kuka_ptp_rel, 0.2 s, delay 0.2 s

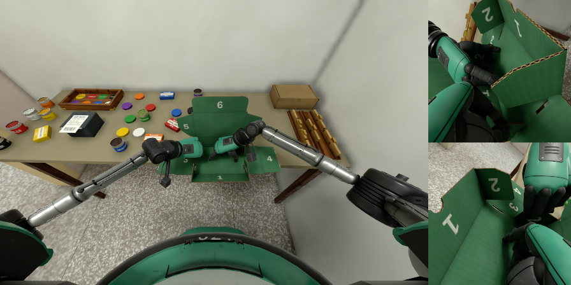R joints 43 35 -61 92 76 -59 -47, 427 -38 793, -1 0 -100, 7 100 0, 71, tips 14 -11 122, 15 105 124, 6 44 75, -10 40 66, -21 39 60. L joints 21 45 -47 114 40 -42 -45, 447 83 824, 55 6 -83, -11 99 0, 0, tips 15 -38 124, 17 -49 125, 6 -45 64, -10 -43 57, -22 -42 51. Torso joints 298. Base. Head 0 49. Camera 105 0 1346, 60 0 -80, 0 -100 0

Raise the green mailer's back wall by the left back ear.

R: PTP_REL {A1 0.00, A2 -0.08, A3 0.01, A4 -0.24, A5 0.08, A6 0.03, A7 -0.19}
R: GRIP(56.1)
L: PTP_REL {A1 -0.09, A2 -0.18, A3 -0.16, A4 -0.32, A5 -0.19, A6 0.25, A7 -0.06}
L: SET_little({little_x -0.3, little_y 0.0, little_z -1.1})
